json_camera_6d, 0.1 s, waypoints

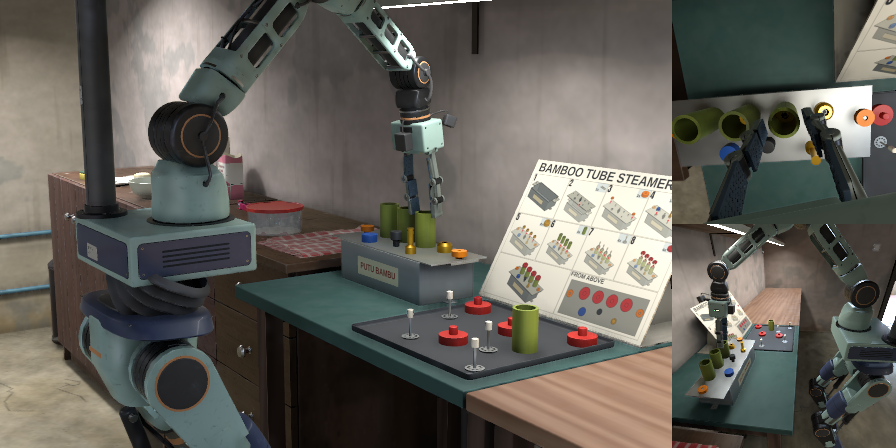R 187 -39 2083, 13 95 27, 65 12 -75, 53. Base. Camera 1283, -1 -98 -17
{"arm": {"position": [0.187, -0.039, 2.083], "rotation": [0.746, -0.270, 0.609, 0.654, 0.123, -0.747], "gripper": 0.053}, "base": [0.000, 0.000, 0.000]}

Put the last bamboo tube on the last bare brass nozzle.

{"arm": {"position": [0.189, -0.067, 2.065], "rotation": [0.737, -0.269, 0.620, 0.664, 0.121, -0.738], "gripper": 0.053}, "base": [0.000, 0.000, 0.000]}
